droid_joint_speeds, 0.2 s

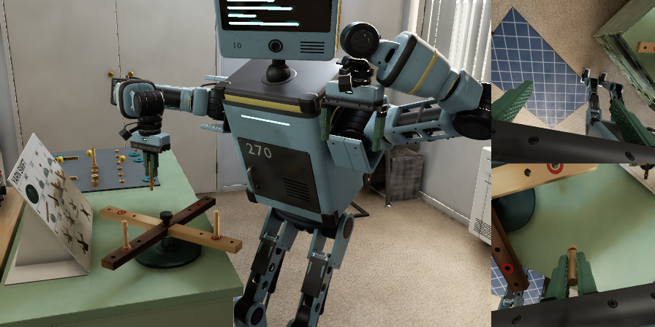R joints 122 64 -90 134 -83 93 60, 358 -262 163, 1 0 -100, 18 -98 1, 11. L joints 166 71 -101 119 -54 115 -126, 320 351 368, 0 -1 -100, 0 -100 1, 110. Torso joints 440. Base. Camera 1241 805 643, -74 -59 -31, -63 78 1

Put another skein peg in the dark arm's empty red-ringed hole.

[0.10, -0.74, 0.00, 0.14, 0.12, -0.08, 0.81, 1.00, -0.01, 0.00, 0.00, 0.00, -0.01, 0.00, -0.01, 0.00, 0.001, 0.000, 0.000, 0.00]
